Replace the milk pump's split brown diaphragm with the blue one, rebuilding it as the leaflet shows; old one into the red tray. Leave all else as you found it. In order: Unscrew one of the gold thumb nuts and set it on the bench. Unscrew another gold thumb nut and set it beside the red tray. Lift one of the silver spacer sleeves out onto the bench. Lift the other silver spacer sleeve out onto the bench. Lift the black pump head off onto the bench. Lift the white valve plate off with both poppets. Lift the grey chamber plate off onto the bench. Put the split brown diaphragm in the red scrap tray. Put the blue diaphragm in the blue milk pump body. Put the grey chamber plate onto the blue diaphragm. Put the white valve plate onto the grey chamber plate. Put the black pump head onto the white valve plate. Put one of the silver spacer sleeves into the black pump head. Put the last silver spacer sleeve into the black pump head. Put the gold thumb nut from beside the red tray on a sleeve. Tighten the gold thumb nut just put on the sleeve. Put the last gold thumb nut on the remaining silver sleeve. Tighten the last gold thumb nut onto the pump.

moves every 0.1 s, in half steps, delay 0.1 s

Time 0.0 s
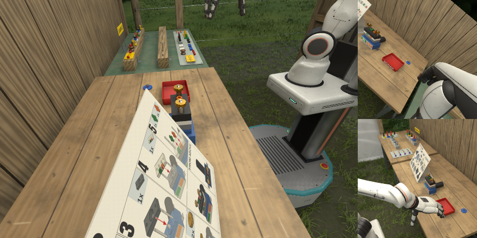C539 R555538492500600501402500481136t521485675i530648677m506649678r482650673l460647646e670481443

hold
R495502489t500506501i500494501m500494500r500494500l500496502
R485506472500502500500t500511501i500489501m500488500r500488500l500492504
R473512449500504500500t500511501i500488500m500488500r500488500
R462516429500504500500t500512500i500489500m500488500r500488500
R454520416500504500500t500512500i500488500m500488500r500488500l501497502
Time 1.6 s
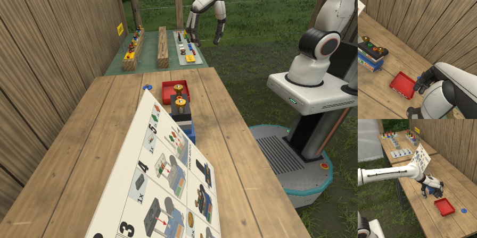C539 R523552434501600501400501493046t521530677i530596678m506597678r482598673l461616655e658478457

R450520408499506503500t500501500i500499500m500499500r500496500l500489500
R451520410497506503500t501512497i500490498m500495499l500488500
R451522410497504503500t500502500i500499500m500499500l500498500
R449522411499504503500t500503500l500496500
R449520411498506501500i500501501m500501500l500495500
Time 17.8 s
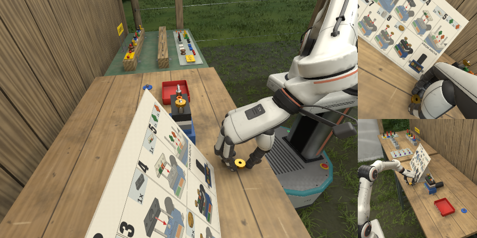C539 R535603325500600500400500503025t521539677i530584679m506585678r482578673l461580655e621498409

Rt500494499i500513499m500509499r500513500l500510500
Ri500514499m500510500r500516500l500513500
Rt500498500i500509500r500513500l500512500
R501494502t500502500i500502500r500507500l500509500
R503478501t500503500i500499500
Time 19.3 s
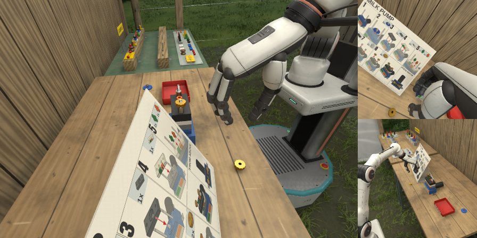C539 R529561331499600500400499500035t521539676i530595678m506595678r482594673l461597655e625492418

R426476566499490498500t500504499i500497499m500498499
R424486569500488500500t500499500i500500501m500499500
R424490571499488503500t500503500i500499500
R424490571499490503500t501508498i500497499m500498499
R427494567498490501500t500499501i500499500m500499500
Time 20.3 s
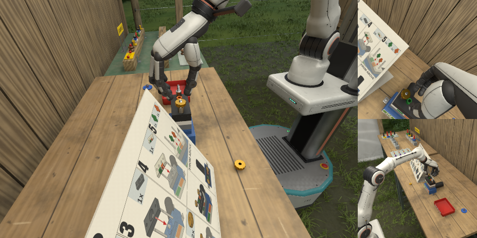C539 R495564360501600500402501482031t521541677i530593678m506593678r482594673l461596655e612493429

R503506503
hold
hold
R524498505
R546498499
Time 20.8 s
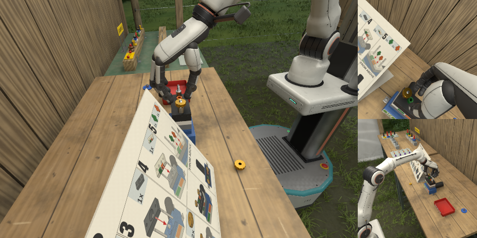C539 R495566360500600500402500483031t521541677i530593678m506593678r482594673l461596655e612493429

R539496461
R519498415
R504500386i502490498
R491502401i501486497
R464500468i500497500m501492498
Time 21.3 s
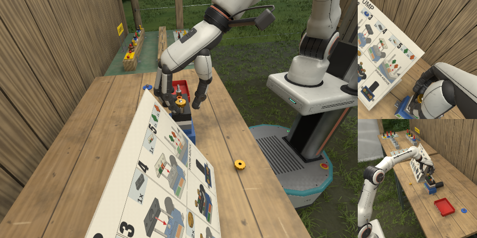C539 R499565344500600500401500484033t521540677i530593678m506596679r482597673l461596655e612495423

R441498539i500501501m500498500r500498499
R451494592
R487496602i500501500m500501500
R535498583t491501500
R562498551t485509498
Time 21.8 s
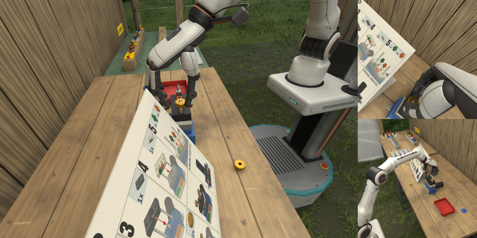C539 R493566356500600500401500483038t529533678i530592678m506593678r482593672l461596655e608497425

R558496474t495504499
R529498417t499501500
R506502386t501500500i501490498
R491502401i500487497
R464500468i500498499m500492498
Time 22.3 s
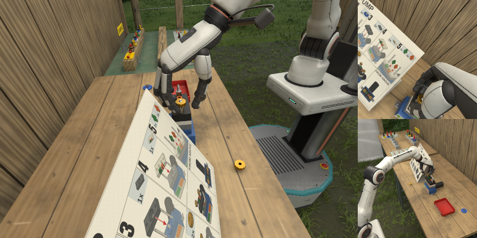C539 R499565344500600500401500483032t521541677i530592678m506595679r481596673l461596655e612495423

R442498541500498500500i500501500m500498499
R451496592
R483496600m500501500
R496498574t491500500
Rt487508499
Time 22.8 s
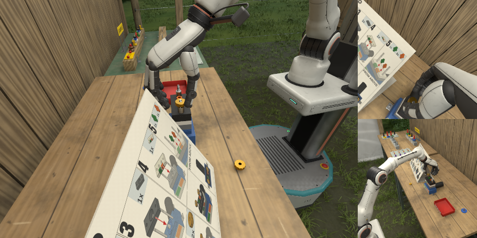C539 R492565355501600500402501483041t531530678i530592678m506592677r482594672l461596655e608497424

Rt492510498
Rt497503499
Rt499500500
hold
R503496503
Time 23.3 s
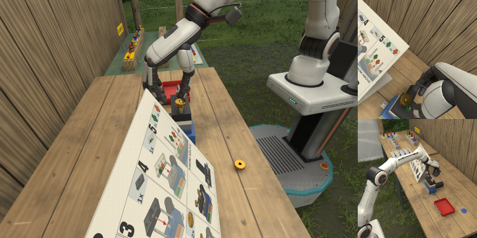C539 R490566358500600500402500483030t520541676i530592678m506592678r482594672l461596655e608496427

R503494503
hold
hold
hold
R543498514
R576498514
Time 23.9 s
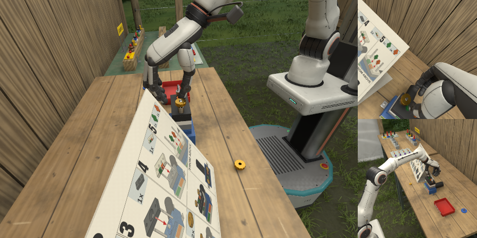C539 R491565358500600500402500482031t521540677i530592678m506592678r482594672l461596655e609496427

R563494470
R527498418i500498500
R505502388i501488498
R493502400i501486498
R464500468i500497500m501492498
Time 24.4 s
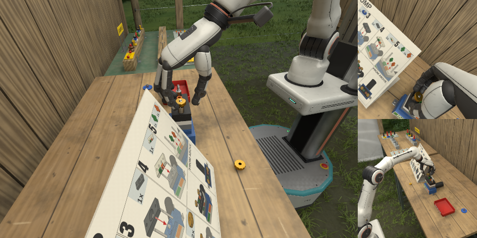C539 R500565347500600500401500483035t521540677i530594678m505599679r482594672l461596655e612495423

R442502541i500501500m500498500
R451496592
R487496602m500501500
R524496592t491501499
R544496564t491508498
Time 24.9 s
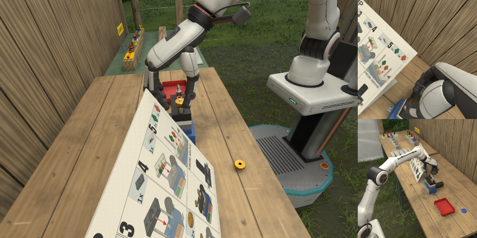C539 R493565353501600500402501482039t533532678i530592678m506592678r482594672l461596655e608497425

R552498483t496504499
R538500419t498501500
R522500387t499500500
R509502389i501489498
R478500446m501491498
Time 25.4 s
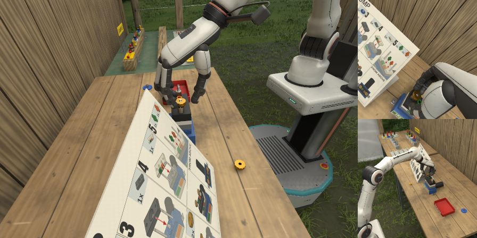C539 R500565349499600500401499483036t521540676i530595678m505601680r482594672l461596655e613494424

R450502516i500499500r501496500
R448496576i500501500m500499500
R477496600m500501500
R517494593
R541496572t491507499
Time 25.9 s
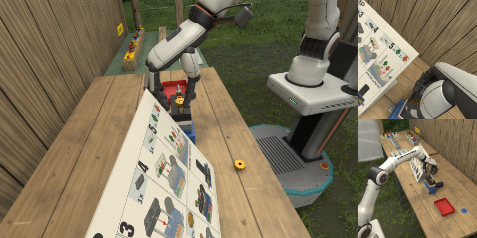C539 R493565352501600500402501482038t531533678i530593678m506592678r482593673l461596655e608497424

R549498496t496504499
R539500426t499501500
R522500387i501498500
R509502389i501488498
R478500446i500496500m501491498
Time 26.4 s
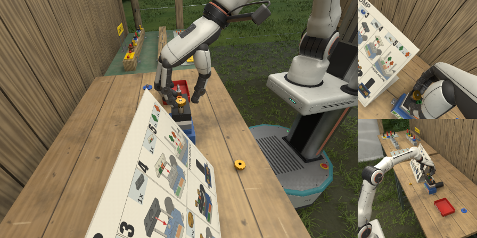C539 R500564349499600500401499483037t521540676i530596678m505601680r482593673l461596655e613494424

R450502516i500499500r501496499
R450498575i500501500m500499500
R476496598i500501500
R517494593m500501500
R542496573t491507499
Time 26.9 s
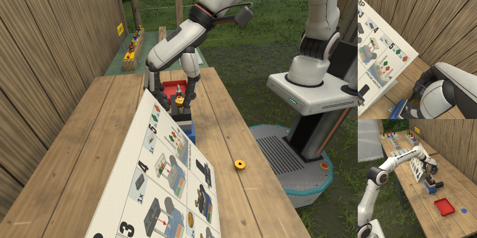C539 R493565352501600500402501482038t531533678i530592678m506592678r482593673l461596655e608497424

R550496495t497504499
R539498426t499501500
R520502388
R510504386i501488498
R479500444t501500500m501491498
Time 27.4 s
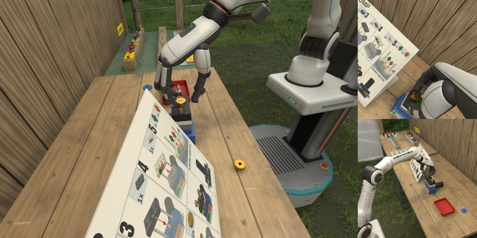C539 R500564349499600500401499483037t521540677i530596678m505600680r482593673l461596655e613494424

R450500516i500499500m500497500
R448496576i500501500
R476496598m500501500
R519494592t496501500
R543498573t491507499
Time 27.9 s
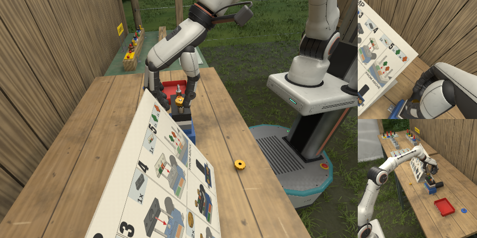C539 R493564352501600500402501482037t532534678i530592678m506592678r482593673l461596655e608497424

R549498496t496504499
R538498424
R521500385t499500500
R511504388i500489498
R478504446m501491498
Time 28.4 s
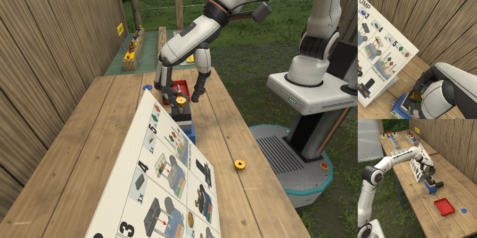C539 R500564349499600500401499483036t521541677i530595678m505600680r482593673l461596655e613494424

R453502512i500499500m500497499
R464498558i500501501m500499500
R500498564t500503500i500499501m500497500r500497500l500497500
R516496541498498501500t500502500i500495500m500495500r500495500l500495500
R510498517498496501500t498502499i500494500m500495500r500495500l500495500
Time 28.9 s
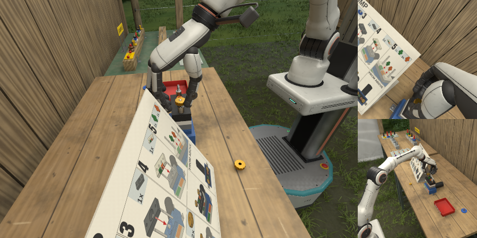C539 R495565350500600500402500482032t523539677i530592678m506591678r482593673l461596655e609497423

R505500502500492500500i500494500m500495500r500495500l500495500
R504498500500488500500i500494500m500495500r500495500l500495500
R503496501500484500500i500494500m499500500r500495500l500494500
R503496503500484500500t501504499i500498499m500500499r500494500l500494500
R503496503500484500500t501510498i500496498m500498499
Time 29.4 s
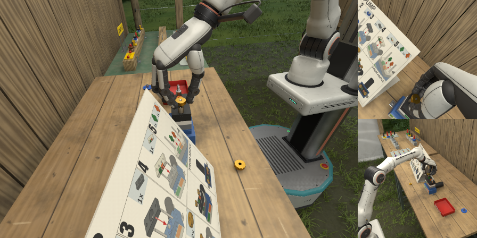C539 R496565352500600500404500473024t521540677i530584679m505585678r482584673l461587655e611495426

R502496504498486501500t502515497i499493497m501496499
R502496504498490501500i499492497
Rt501514496i499490497m500495498r500499500l500499500
R501498502500498500500t501512497i500491497
Rt500509498i500492498
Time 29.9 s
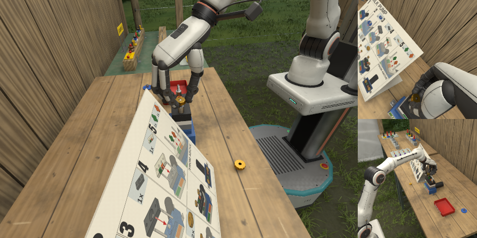C539 R496564352500600500407500463021t522543676i530585678m506586678r482580673l461582655e611494428

hold
Ri499493498m501496499
Rt501510498
hold
hold
hold
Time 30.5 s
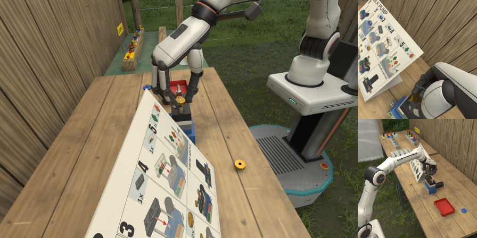C539 R496564352500600500407500462021t521542677i530584678m506585678r482579673l461582655e611494427

R502500504
hold
hold
R501496502500488500500
R503494501500476500500
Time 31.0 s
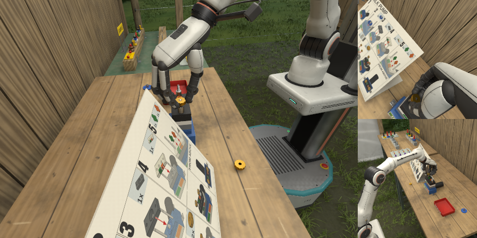C539 R496565352500600500408500461021t521542677i530584678m506585678r482579673l461582655e611494427

R503490501498474501500t501512497
R503486501497474499500t501513497i500492498m500496498
R503480501497478499500t501515496i500492497m500495498
R501478502498486501500i499491497
R502472504498492501500
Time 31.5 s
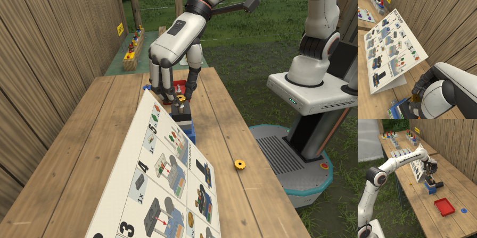C539 R496562352500600500419500441021t521543677i530584678m506585678r482579673l461582655e609495429

R503466503
R502460504t501513497i500493498
R503456507499502498500t501510497i500494498m500496498
R509450531500506500500t501512497i500493498
R517454558500510500500t501513496i499492497m500495498
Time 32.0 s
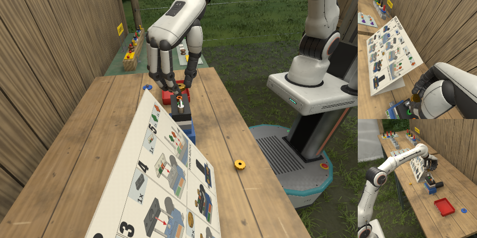C539 R497552353500600500420500440021t521543676i530584678m505585678r482579673l461582655e609494430

R522482580500512500500t502515496i499491497
R524518592502514499500
R526536593501514497500
R527536595502514499500
R525534596502514499500
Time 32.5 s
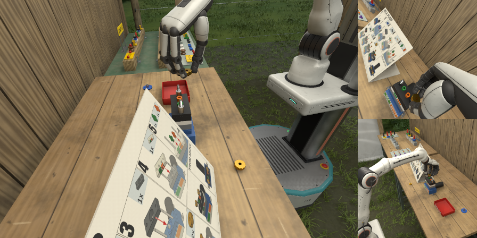C539 R503553375500600499413500450020t522543676i530584678m505585678r482579673l461582655e621485440

R526534593502514499500
R526536593502514499500
R526536593502514499500
R526534593502514499500
R527534595502514499500
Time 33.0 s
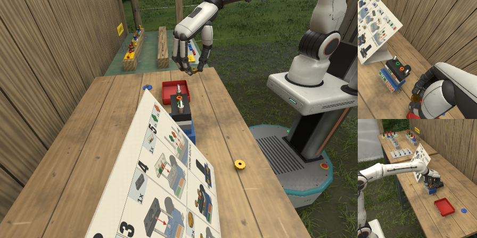C539 R509564401500600499407499463020t522543676i530584678m505585678r482579673l461582655e634480450

R525534592502514499500t501513497i499492498
R524536594502514499500t501514496i499491497
R526536593502514499500
R526538593502514499500
R522548584504512498500
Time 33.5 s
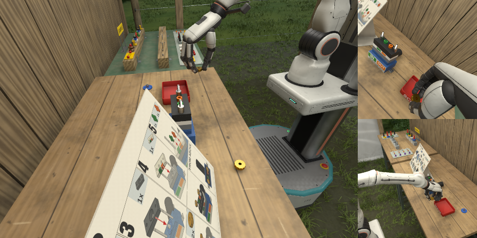C539 R516574426500600499403499475020t522543676i530585678m505585678r482579673l461582655e644479454

R518562571504510498500
R514580546502508499500
R508588523
R504582509
R501564502
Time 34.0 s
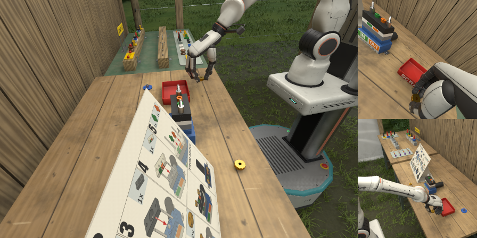C539 R520594440501600499402500482020t521543676i530585678m505585678r482579673l461582655e643479455

R502542499
R500526500
R501510502
Rt500509498i500493498
hold
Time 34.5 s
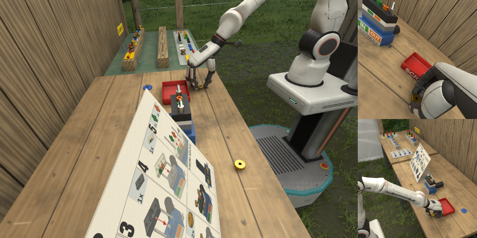C539 R520603440500600500402500482020t521543676i530585678m505585678r482579673l461582655e636480455

hold
Rm501496498
hold
R502500499
R501500497
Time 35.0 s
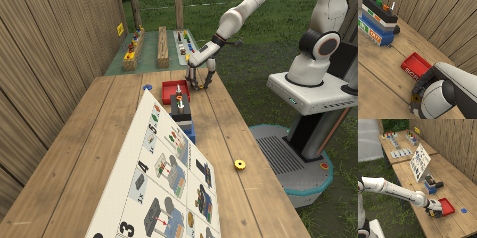C539 R520603440500600500402500482021t521543676i530584678m506585678r482579673l461582655e636480455

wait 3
R501498502t500505499i500497499m500498499
R501496502t501500500i500499500m500499500
Rt500499500i500501500m500501500r500501500l500501500
R502494499t500499500i500502500m500502500r500502500l500502500
Rt500498500i500502500m500503500r500503500l500503500
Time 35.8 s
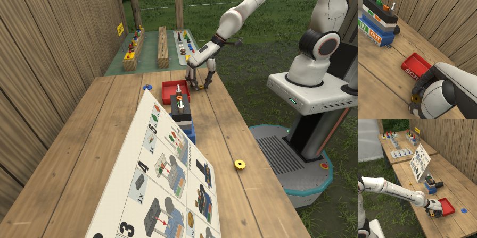C539 R520603440500600500402500482023t522541677i530585679m506586678r482579673l461582655e636480455

Rt500498500i500503500m500503500r500504500l500504500
R501498502t500493500i500510500m500509500r500512500l500511500
Rt500496500r500513500l500511500
Rt500499500r500512500l500512500
Rr500506500
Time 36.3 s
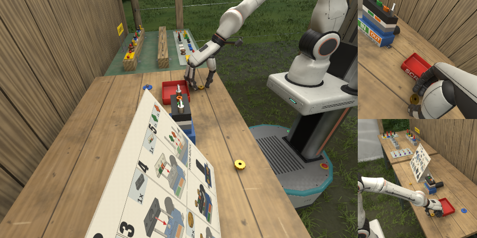C539 R520602440500600500402500482038t521535677i530595678m506595678r482591673l461593655e637480455

hold
R501496502
R501478502
R500456500
R501428497
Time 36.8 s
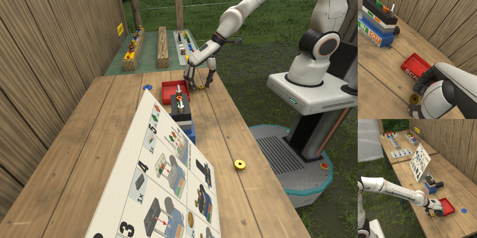C539 R520601440500600500402500482039t521536677i530596678m506596678r482597673l461600655e638480455

R499408494t500504500i499495500m500497500r500497500l500497500
R496400480t500506500i499494500m500495500r500495500l500495500
R489404461m500495500r500495500l500495500
R484422439t500504499i500497499m500499499l500496500
R480438421t500501500i500499500m500499500r500498500l500498500
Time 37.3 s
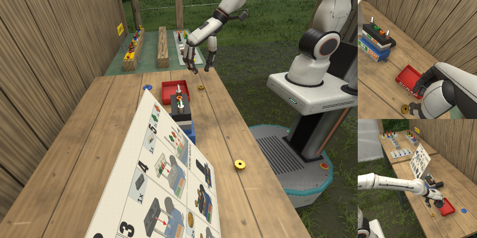C539 R519577435500600500402500482029t521542677i529591679m506592678r482593673l461596655e648478455

R476454408m500499500
R476466401
R476470401
R476468401
R475470404
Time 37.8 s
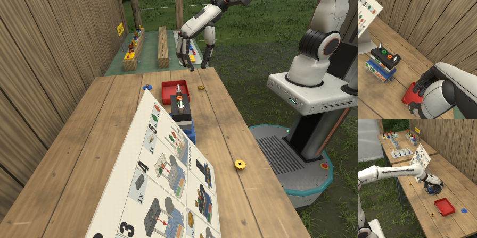C539 R512565410500600500402500483027t521542677i530590678m506590678r482591673l461594655e640479452

R474470402
R477470403
R476468401
R476468401
R477468403
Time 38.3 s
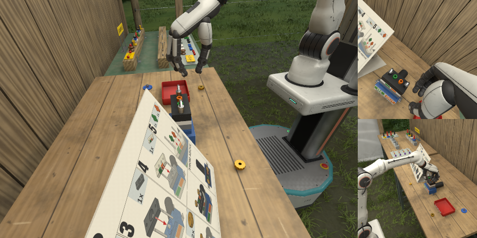C539 R505557382500600500402500483026t521542677i530590678m506590678r482591673l461594655e627483442

R477468403
R476476406
R479512419
R486548438
R493570470
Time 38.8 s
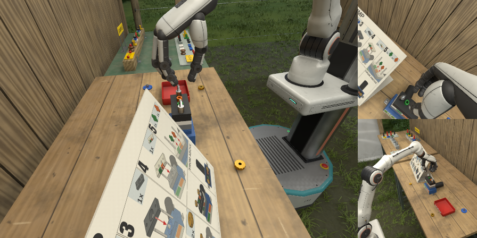C539 R498552356500600500402501483026t521542677i530590678m506590678r482591673l461594655e613492428

R499574494t500503500i500496500m500497500r500497500l500497500
R501560506498500501500t500505500i500493500m500495500r500495500l500494500
R501542506t500505500i500493499m500495500r500495500l500494500
R502520505t500505500i500493499m500495500r500495500l500494500
Rt500505500i500494500m500495500r500495500l500494500
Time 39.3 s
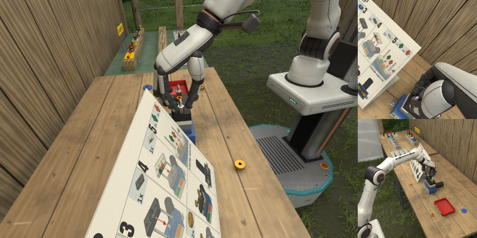C539 R497569352501600500402501482017t522547677i530584678m506586678r482586673l461588655e611495425

Rt500505500m500495500r500495500l500494500
Rt500505500i500501500m500495500r500494500l500494500
Rt500503499i500497499m500499499r500494500
Rt500506497i500495498m500499498
Rt500507497
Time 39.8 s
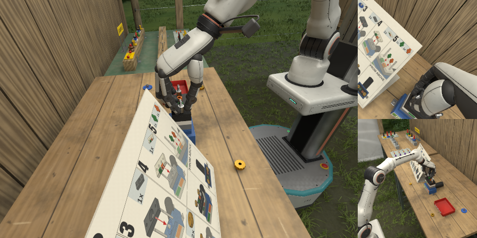C539 R497570352500600500402500482009t522551677i530580678m506582679r482578673l461579655e611495425

Rm500497499r500498499
Rt500507498
Rt500508498i499496499r500498499
hold
Ri500495498m501496498l500499500
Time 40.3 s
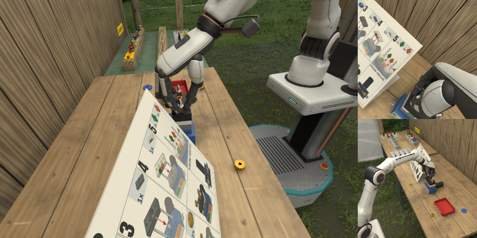C539 R497570352500600500402500482007t522552676i530578678m505582678r482576673l461579655e611495425

Rt499508498
R501496502
R501490502
R503478501
R503464501
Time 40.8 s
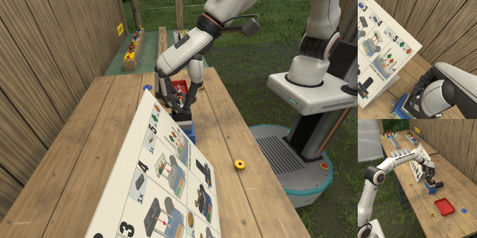C539 R497569352500600500402500482006t522553676i530577677m506582678r482575672l461578655e611495425

R501448502
R501438502
R504442505
R514456511
R534478527
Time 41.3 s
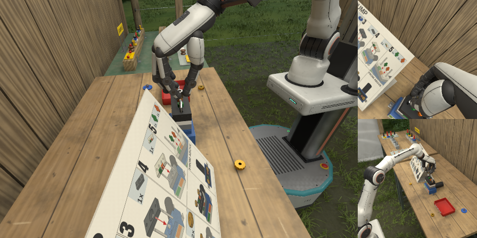C539 R497557352500600500402500483006t522553676i530577677m506582678r482575672l461578655e612494425

R552496543
R561508549
R562512551
R561518549
R561524549
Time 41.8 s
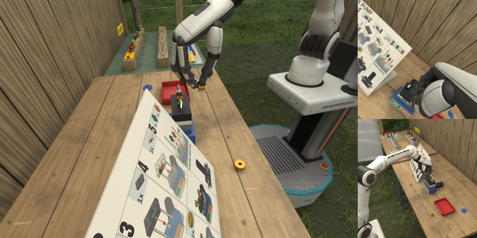C539 R510556362500600499402499482006t522553676i530577677m506583678r482575672l461578655e625485435

R554534544502500499500
R546548539
R538568531t501508498i499497500m500494498
R528582523
R515594515
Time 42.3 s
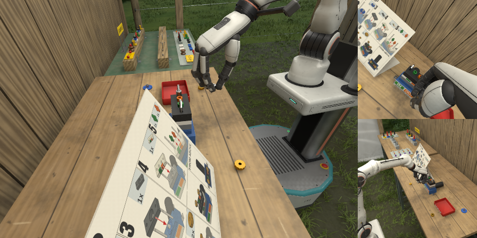C539 R523568373499600500402499482006t522553676i530577678m506582678r482575672l461578655e637481444

R505596506t500506498i500497499m500495498l500499500
R502594504
R503586501t500508498i500496499
R503568501t500509497
R501546502i499496498
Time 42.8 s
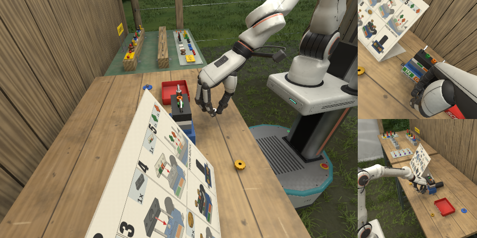C539 R525594374500600500402500482006t522553676i530577678m505582678r482575672l461577655e631482440

R502530504m501494497
R502516504
R502508504
R501500502t499507498i500498499m500495498
Rt499505499i500499500
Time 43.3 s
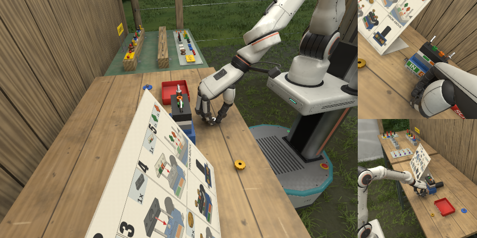C539 R525603374500600500402500482005t523553676i530576677m506582678r482575672l461577655e628484438

hold
hold
Rt499506498
hold
R502498504
